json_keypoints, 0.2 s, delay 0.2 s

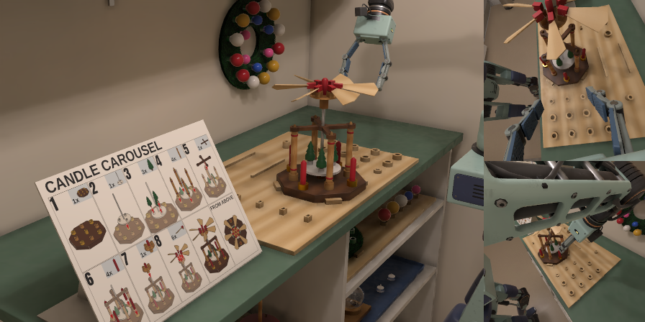R 462 -168 245, -4 52 -85, 100 9 0, 90. Base. Camera -272 1395 649, 55 -76 -35, -81 -59 0
{"arm": {"points": [467.5, -229.7, 347.3, 407.3, -172.8, 244.5, 517.0, -162.4, 245.0]}, "base": [0.0, 0.0, 0.000]}

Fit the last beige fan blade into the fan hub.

{"done": true}
